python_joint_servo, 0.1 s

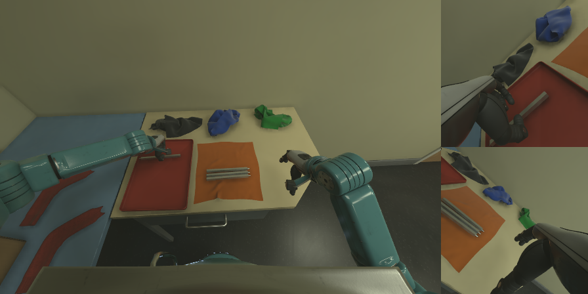R joints 3 22 -12 138 9 -95 24, 382 -222 953, 0 0 -100, 100 0 0, 96, tips 15 -12 123, 21 106 124, 4 106 125. L joints 59 44 -84 87 29 -52 69, 546 255 845, -1 0 -100, -100 -9 1, 14, tips 17 -26 107, 17 -67 107, 6 -44 74. Torso joints 378. Base. Head 0 52. Camera 121 0 1428, 62 0 -78, 0 -100 0
right.servo_j([0.056, 0.383, -0.209, 2.402, 0.161, -1.661, 0.419])
right.gripper.move(0.096)
right.move_thumb(0.015, -0.012, 0.123)
right.move_index(0.021, 0.106, 0.124)
right.move_middle(0.004, 0.106, 0.125)
left.servo_j([1.036, 0.762, -1.462, 1.517, 0.504, -0.913, 1.207])
left.gripper.move(0.014)
left.move_thumb(0.017, -0.026, 0.107)
left.move_index(0.017, -0.067, 0.107)
left.move_middle(0.006, -0.044, 0.074)
torso.move(0.378)
base.move(0.000, 0.000, 0.000)
head.move(0.001, 0.900)

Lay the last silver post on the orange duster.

left.servo_j([1.018, 0.772, -1.460, 1.471, 0.503, -0.852, 1.187])
head.move(0.001, 0.899)
